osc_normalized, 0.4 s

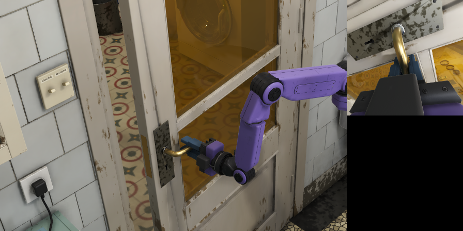R 598 30 937, 79 -62 0, -10 -14 99, 21. Camera 444 1365 2048, 11 -80 -60, -99 -7 -9

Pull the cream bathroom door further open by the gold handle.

[-0.404, 0.244, -0.001, -0.003, -0.007, 0.182, 1.00]
